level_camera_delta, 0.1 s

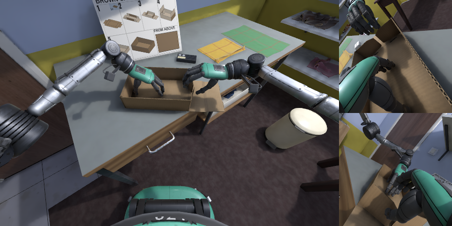R 92 359 366, -60 80 1, -80 -60 1, 55, tips 15 12 124, 21 81 125, 4 82 125, -13 82 121, -27 85 109. L -96 422 399, 3 100 1, -100 2 3, 96, tips 15 11 122, 21 -106 124, 4 -106 125, -13 -107 121, -28 -104 102. Base. Head 0 44. Camera 1217, 0 83 56, 100 0 0

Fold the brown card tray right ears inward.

R498501502500500500500t500500500i500499500m500500500r500499500 L499507499499500500491t500497501i500499499m501504501r500500500l500500500
